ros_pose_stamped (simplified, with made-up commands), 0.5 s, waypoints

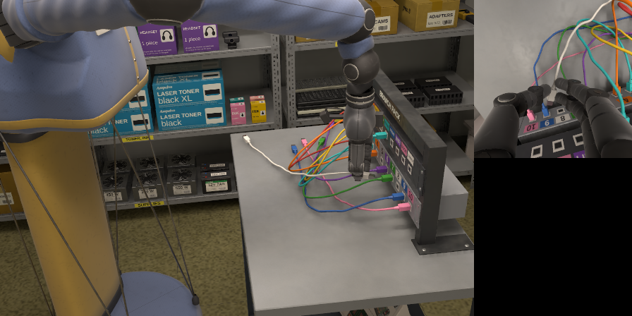R 826 -198 127, 1 9 -100, 0 100 9, 6, tips 0 -15 175, 15 12 177, -15 14 178. Base. Camera 882 -1336 802, -25 83 -49, 96 25 -7
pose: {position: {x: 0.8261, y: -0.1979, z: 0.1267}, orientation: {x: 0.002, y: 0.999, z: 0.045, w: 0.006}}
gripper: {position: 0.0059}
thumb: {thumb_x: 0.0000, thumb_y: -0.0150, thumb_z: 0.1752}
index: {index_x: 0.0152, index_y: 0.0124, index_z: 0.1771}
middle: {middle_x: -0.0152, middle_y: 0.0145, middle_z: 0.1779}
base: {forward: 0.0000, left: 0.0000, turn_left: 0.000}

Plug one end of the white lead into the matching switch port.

pose: {position: {x: 0.8661, y: -0.1835, z: 0.0864}, orientation: {x: -0.191, y: 0.980, z: 0.057, w: -0.002}}
gripper: {position: 0.0005}
thumb: {thumb_x: 0.0000, thumb_y: -0.0045, thumb_z: 0.1711}
index: {index_x: 0.0152, index_y: 0.0064, index_z: 0.1743}
middle: {middle_x: -0.0152, middle_y: 0.0040, middle_z: 0.1738}
base: {forward: 0.0001, left: 0.0000, turn_left: 0.001}
